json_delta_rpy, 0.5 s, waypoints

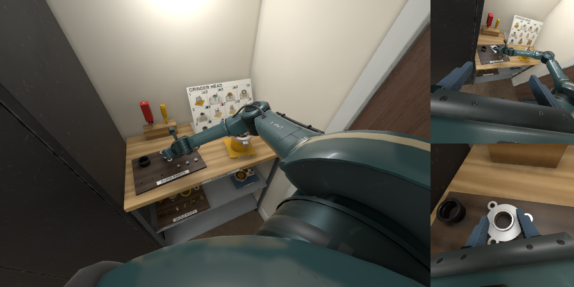R 660 -191 44, 74 16 -66, 21 -98 0, 54. L 295 182 587, 54 -59 -60, -60 -77 21, 110. Base. Head -38 42. Camera 95 -52 574, 58 -46 -67, -62 -78 0

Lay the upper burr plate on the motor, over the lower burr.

{"right": {"position": {"x": 0.1, "y": 0.0, "z": 4.5}, "grip": 0.25}, "left": {"position": {"x": 0.2, "y": 0.1, "z": -0.1}}, "base": {"forward": -0.1, "left": 0.0, "turn_left": 0.0}}
